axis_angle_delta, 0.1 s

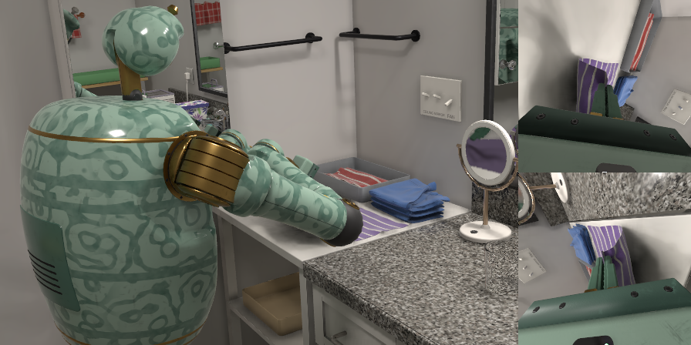R 544 -18 990, 76 -10 -64, -63 14 -77, 2. L 582 167 984, 77 -5 -64, 63 -12 77, 2. Base. Camera -544 -1085 1508, 62 74 -28, 75 -66 -7

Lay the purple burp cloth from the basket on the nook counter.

right position: -1.6 0.3 -2.1; rotation: 0.21 0.97 -0.13 2.4; gripper: 0.3
left position: -1.5 0.4 -2.1; rotation: 0.33 0.94 0.02 2.1; gripper: 0.0
base: 0.0 0.0 0.0
